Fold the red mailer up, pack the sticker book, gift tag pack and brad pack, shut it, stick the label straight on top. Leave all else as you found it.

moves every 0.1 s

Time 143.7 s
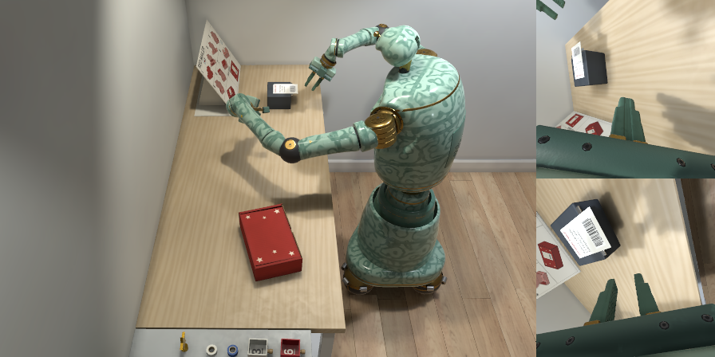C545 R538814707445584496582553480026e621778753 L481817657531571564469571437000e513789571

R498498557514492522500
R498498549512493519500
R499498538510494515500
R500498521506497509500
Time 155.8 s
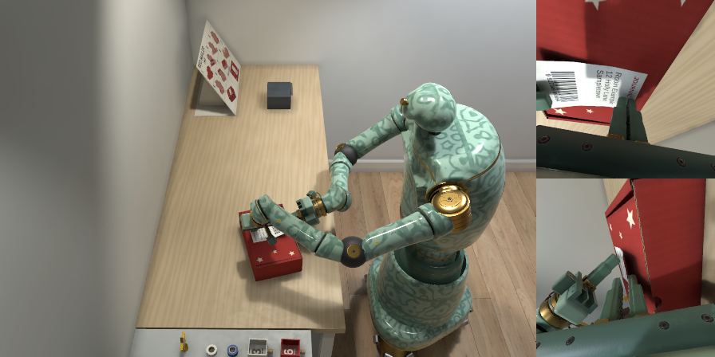C545 R501825516408531476530595508010e568821599 L479828513480590538405492471002e554793463

R527497507501500495503
R535500509502500492500
R536506509502501491500
R522522506503501489496e512512499
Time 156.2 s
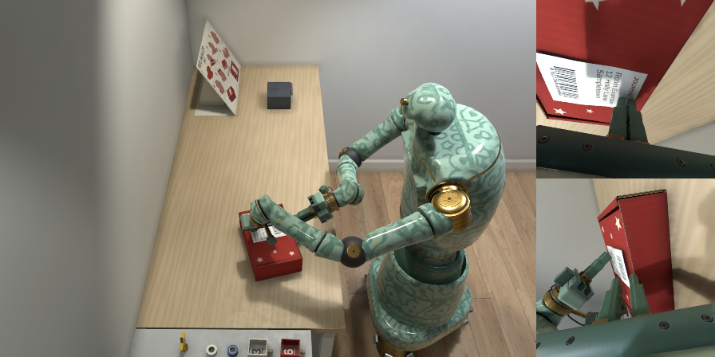C545 R515826519412540476539591510013e574827600 L479828513480590538405492471002e554793463

R505535501503501489500
R492532498503500491500
R487520497502500494500
R490508498
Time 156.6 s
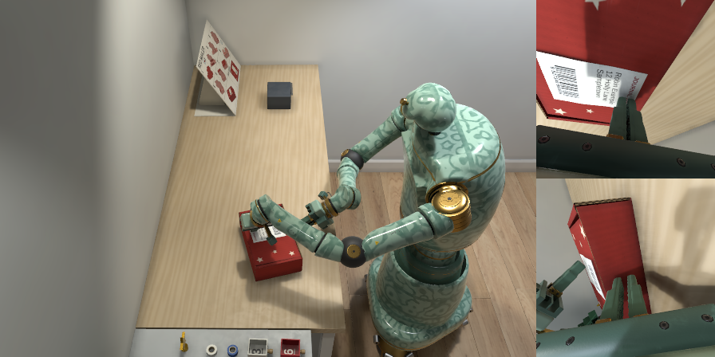C545 R513838519417552479551585513008e574828599 L479828513480590538405492471002e554793463

hold
R499501500
hold
L502504500
L510504502
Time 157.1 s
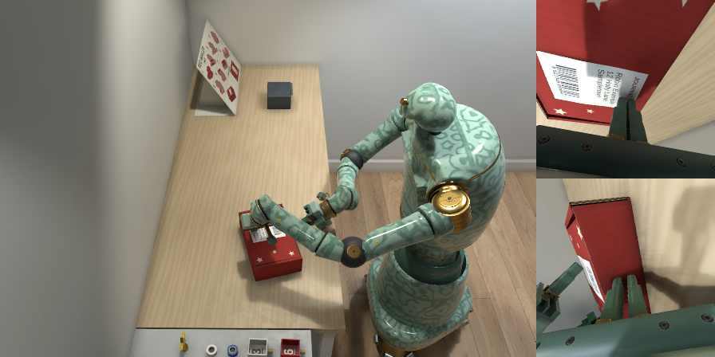C545 R513838519418553479551585513008e574828599 L479828513480590538405491471001e554793463

L518504505
L523504506
L524505506
L524505506
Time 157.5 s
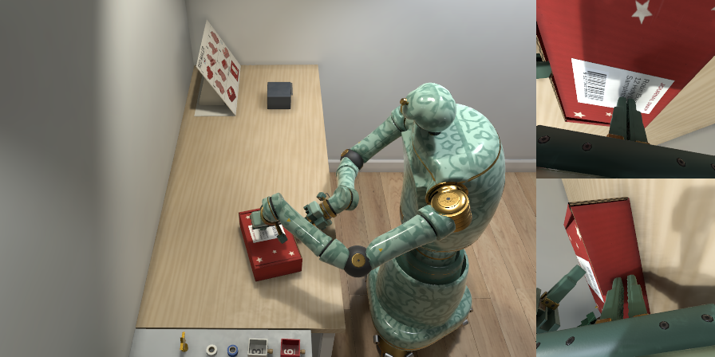C545 R513838519418553479551585513008e574828599 L487828515479590538405491470001e557796457

L524505507
L525504507
L525504507
L524504506
